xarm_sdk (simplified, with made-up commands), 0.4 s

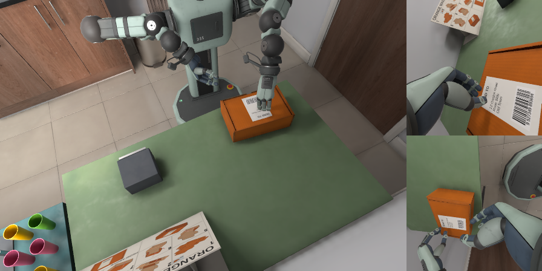R 467 -70 172, 70 70 -13, -20 2 -98, 17, tips 13 19 105, 13 60 106, 5 37 63, -8 34 55. L 593 60 121, 5 7 -100, -85 52 0, 11, tips 13 -24 105, 17 -49 106, 3 -46 106, -10 -49 103. Base. Camera 1061 -233 821, -51 7 -86, 28 96 -9
right.set_servo_cartesian([467.0, -70.4, 171.8, -97.5, 9.0, -46.1])
right.set_gripper_position(181)
right.move_thumb(12.7, 18.6, 104.8)
right.move_index(12.9, 60.1, 105.5)
right.move_middle(5.3, 36.6, 62.6)
right.move_ring(-8.3, 33.9, 55.2)
left.set_servo_cartesian([593.4, 60.2, 120.6, -179.8, 5.2, -121.4])
left.set_gripper_position(117)
left.move_thumb(12.9, -23.8, 105.1)
left.move_index(17.3, -48.9, 105.6)
left.move_middle(3.1, -46.1, 105.8)
left.move_ring(-10.1, -49.1, 102.6)
base.move(0.0, 0.0, 0.0)

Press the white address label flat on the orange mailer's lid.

right.set_gripper_position(183)
right.move_thumb(12.8, 18.8, 104.8)
right.move_index(12.8, 60.1, 105.5)
right.move_ring(-8.3, 34.0, 54.5)
left.set_servo_cartesian([596.9, 51.1, 91.1, -179.6, 5.1, -121.1])
left.set_gripper_position(3)
left.move_thumb(13.0, -33.5, 104.3)
left.move_index(17.3, -41.9, 105.2)
left.move_middle(3.1, -42.4, 105.8)
left.move_ring(-10.1, -43.1, 102.6)
base.move(0.1, -0.1, 0.0)
